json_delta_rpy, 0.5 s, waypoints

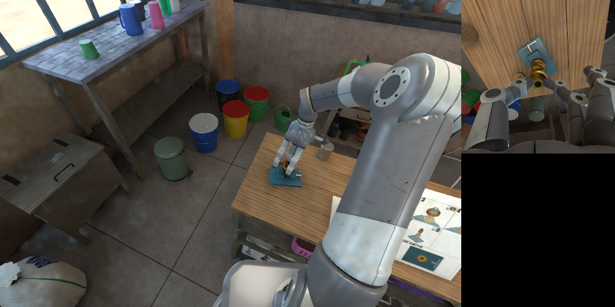R 618 -65 1022, 0 0 -100, -81 59 0, 17, tips 0 -21 175, 30 95 176, 0 19 177, -30 95 176. Base. Head 4 50. Camera 17 162 1724, 64 5 -77, 7 -100 0

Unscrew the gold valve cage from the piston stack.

{"arm": {"position": {"x": 0.9, "y": -0.4, "z": 0.8}, "rotation": {"roll": 0.0, "pitch": -0.2, "yaw": 19.4}, "grip": 0.15, "thumb": {"thumb_x": 0.0, "thumb_y": -3.3, "thumb_z": 0.3}, "index": {"index_x": 0.0, "index_y": 0.4, "index_z": -0.1}, "middle": {"middle_x": 0.0, "middle_y": 3.0, "middle_z": 0.5}, "ring": {"ring_x": 0.0, "ring_y": 1.0, "ring_z": -0.2}}, "base": {"forward": 0.2, "left": 0.0, "turn_left": 0.0}, "head": {"pan": 0.4, "tilt": -0.2}}
